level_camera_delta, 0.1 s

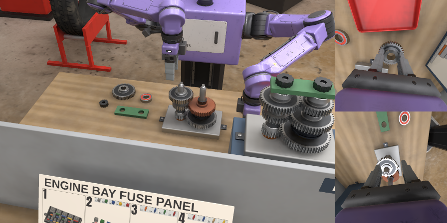R 7 651 951, -1 100 0, 20 0 98, 56. L 260 790 810, 0 100 0, -21 0 -98, 38. Base. Camera 1662, -1 66 75, 100 1 0

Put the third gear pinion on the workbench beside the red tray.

R528500474499500500500 L502537499500500500490 B500500500
